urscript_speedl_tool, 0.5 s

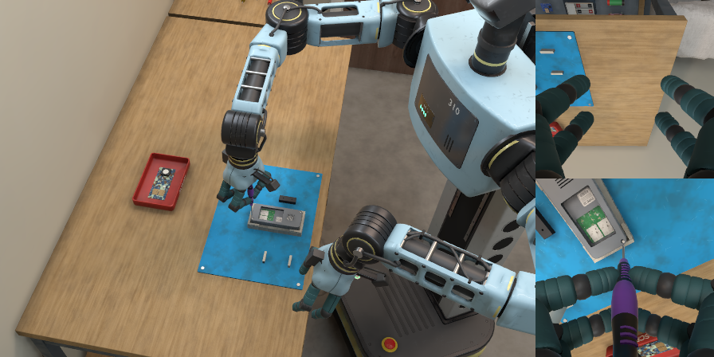R -49 1049 767, -1 100 0, -64 -1 -77, 3, tips 18 -10 107, 19 9 107, -19 5 109, -19 -5 109. L 78 957 497, -34 94 6, -19 0 -98, 58, tips 19 37 131, 19 -36 131, -19 -37 131, -19 36 131. Base. Camera 1135, 0 79 62, 100 0 0

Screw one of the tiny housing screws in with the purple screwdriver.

speedl(in_tool([0.000, 0.002, 0.002, 0.00, -0.01, -0.04]), a=5) # right
rq_move(255) # right
set_thumb([0.000, 0.000, 0.000]) # right
set_index([0.000, 0.000, 0.000]) # right
set_middle([0.000, 0.000, 0.000]) # right
set_ring([0.000, 0.000, 0.000]) # right
speedl(in_tool([0.000, 0.000, 0.000, 0.00, 0.00, 0.00]), a=5) # left
rq_move(123) # left
set_thumb([0.000, 0.000, 0.000]) # left
set_index([0.000, 0.000, 0.000]) # left
set_middle([0.000, 0.000, 0.000]) # left
set_ring([0.000, 0.000, 0.000]) # left
set_base([0.000, 0.000, 0.000])
